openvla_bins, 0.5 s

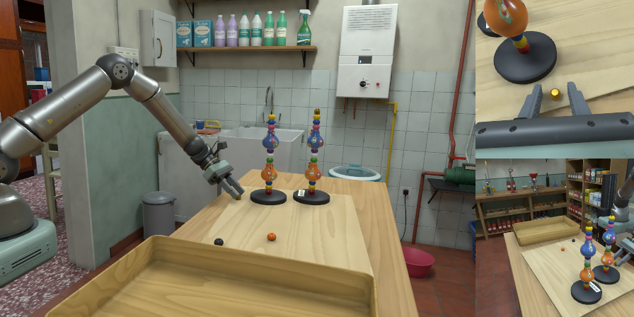R 0 114 1159, 68 71 -17, -43 19 -88, 38. Camera 406, 2 -97 -22

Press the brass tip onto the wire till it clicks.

128 132 129 128 128 128 1
